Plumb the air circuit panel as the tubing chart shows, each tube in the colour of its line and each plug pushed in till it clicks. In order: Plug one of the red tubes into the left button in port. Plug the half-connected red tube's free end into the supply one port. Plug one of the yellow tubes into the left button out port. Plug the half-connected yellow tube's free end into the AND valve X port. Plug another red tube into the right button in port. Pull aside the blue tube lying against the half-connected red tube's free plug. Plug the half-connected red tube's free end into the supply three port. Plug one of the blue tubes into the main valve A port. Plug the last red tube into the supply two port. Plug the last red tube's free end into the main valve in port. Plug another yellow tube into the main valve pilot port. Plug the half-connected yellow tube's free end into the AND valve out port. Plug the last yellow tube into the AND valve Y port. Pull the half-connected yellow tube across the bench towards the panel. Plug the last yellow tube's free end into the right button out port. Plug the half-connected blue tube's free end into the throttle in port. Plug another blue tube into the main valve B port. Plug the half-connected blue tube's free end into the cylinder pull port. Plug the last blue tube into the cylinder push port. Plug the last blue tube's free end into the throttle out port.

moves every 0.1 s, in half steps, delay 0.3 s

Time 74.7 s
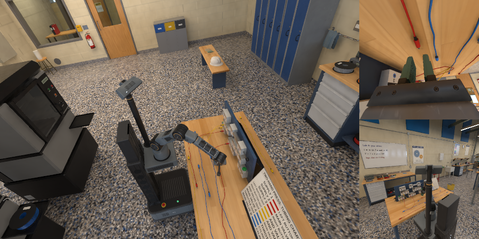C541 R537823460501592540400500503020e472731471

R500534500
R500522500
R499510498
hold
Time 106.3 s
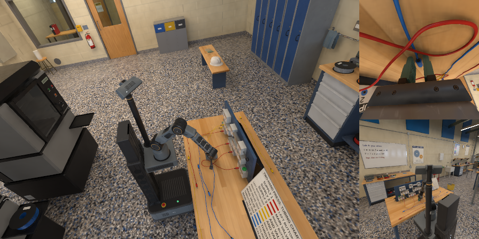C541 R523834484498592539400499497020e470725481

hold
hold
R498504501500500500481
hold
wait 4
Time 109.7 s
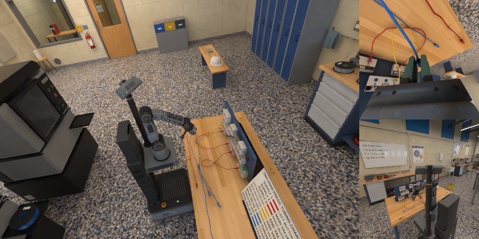C541 R490794528520594529418500557011e412700497

R545502456500516500500
R562502437500522500500
R569502427502526499500
R575502421501530497500
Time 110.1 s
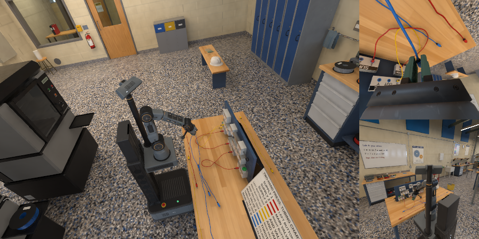C541 R493794524521594528420500560011e413700497

R577504420499530498500
R577502420499530498500
R577502420501530497500
R575502421501528497500
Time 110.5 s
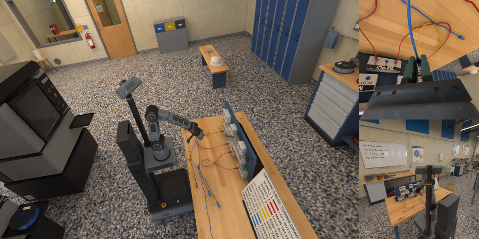C541 R510795507527593524435499576011e427701498

R575502421499528498500
R577502420499530498500
R577502420501530497500
R575502421501530497500
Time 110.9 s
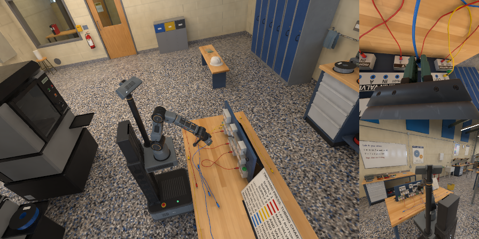C541 R525795492532593519450499587011e436703495

R575502421499530498500
R575502421498528497500
R573504425498526497500
R565506442501522497500
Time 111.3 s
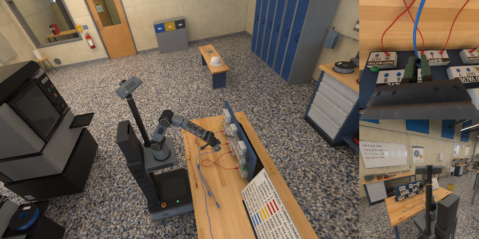C541 R541796475536593512471499596011e449708489

R558506461499516498500
R545508482499508498500
R533508495
R520504501
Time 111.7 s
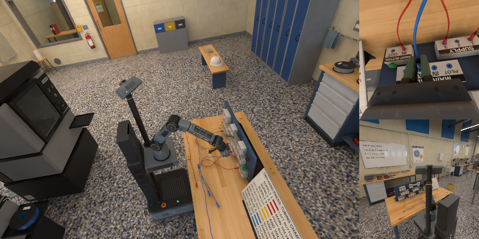C541 R555797461538592506488499599011e461716483

hold
hold
hold
R500500500
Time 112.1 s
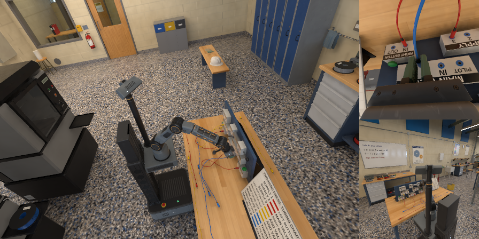C541 R561799459539592504490500599011e467721481

hold
hold
R500500500500502500500
hold
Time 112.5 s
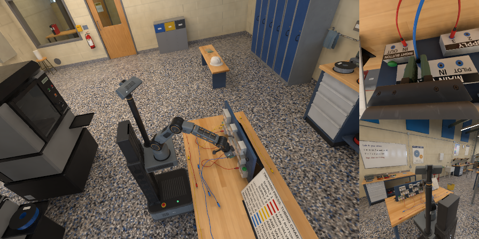C541 R561799459539592504490500599011e467721481

hold
R506500506
R511500509
R513500508
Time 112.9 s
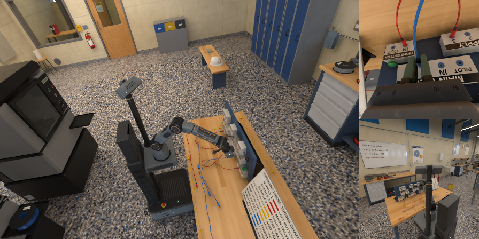C541 R561799459539592504491500600011e467721481

R512500504
R516500502
R518500502
R520500501
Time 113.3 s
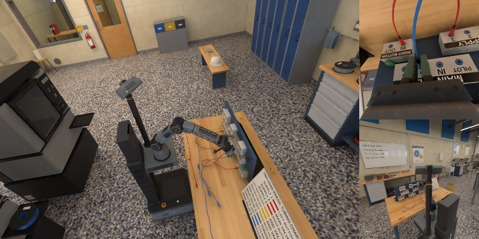C541 R564799461539592504491500600011e468722482

R521500503
R518500502
hold
R503498501
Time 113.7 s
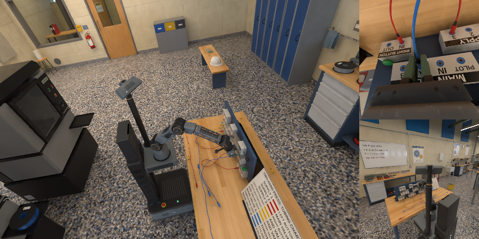C541 R566799461538592504490500600012e470725482

R497498499
R494498499
hold
hold
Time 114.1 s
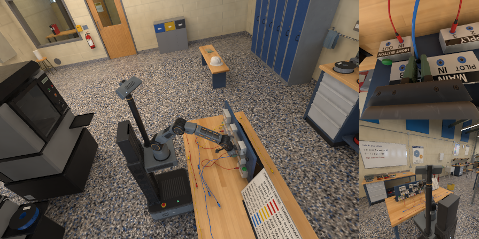C541 R567799461539592504491500600012e470725482

R498498501500500500514
R499498498500500500508
hold
hold
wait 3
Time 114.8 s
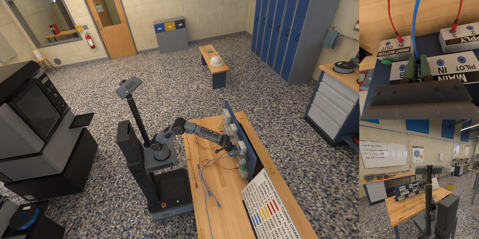C541 R567799461539592504490500600012e470725482

R496496498
R484478498500504500500
R468460492500508500500
R450476483500520500500
R441506472501532502500
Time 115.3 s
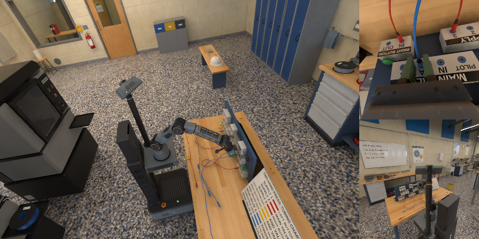C541 R566798461539592504491500600020e469723482

R440522468501536502500
R440522468500536500500
R438524469500536500500
R438524469498536501500
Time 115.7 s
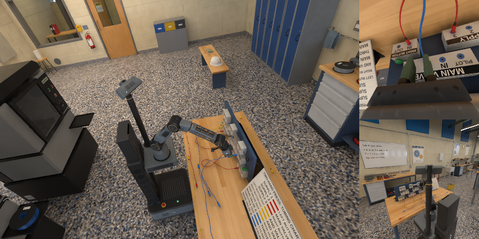C541 R557794457540592498505500600020e462717483

R438524469498536501500
R438524469500538500500
R438524469501538502500
R438524469501536502500
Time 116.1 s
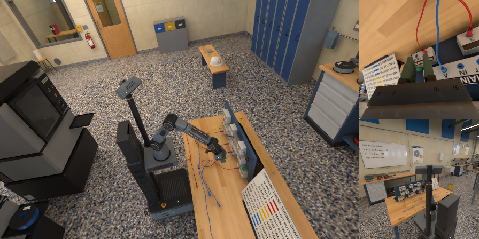C541 R542800450537592486535500594020e454712483

R438522469500536500500
R438522469498536501500
R438524469498536501500
R438524469500538500500
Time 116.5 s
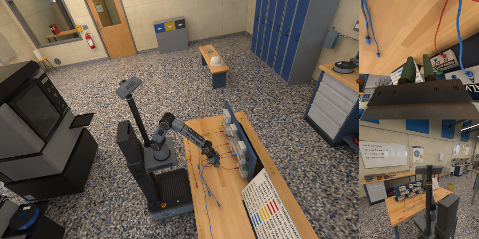C541 R529805443532592477559499580020e449709483

R437524470500538500500
R438524472500536500500
R438524469500536500500
R438522469500538500500
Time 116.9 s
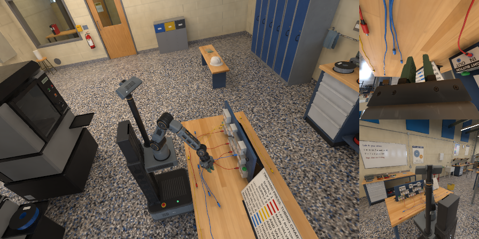C541 R517810437526592470577499564020e447708482

R437522470501538502500
R438522472501536502500
R445522475498532501500
R451520477498528501500
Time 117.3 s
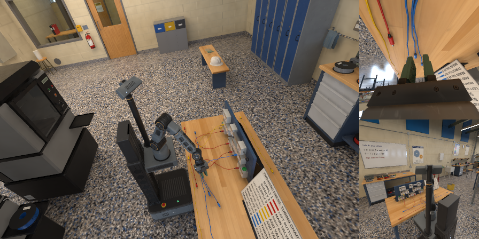C541 R503815431517592464591499540020e445708480

R463514484500522500500
R476508489500516500500
R489504495
hold
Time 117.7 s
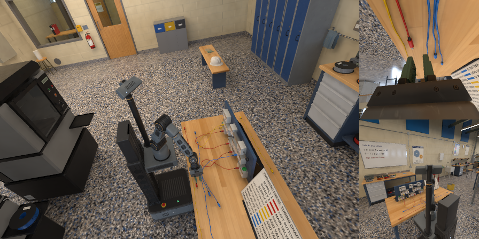C541 R491820425507592461599500517020e444708477

hold
hold
hold
hold
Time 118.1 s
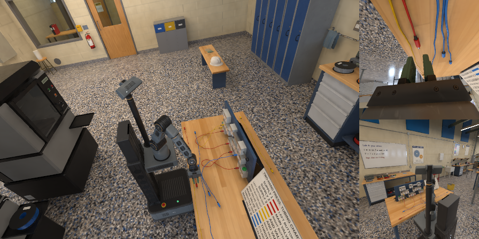C541 R488821424504592461599500510020e444709476

hold
R497526507500498500497
R497554514500494500500
R501560512
R500550507
R499534503
R498522501
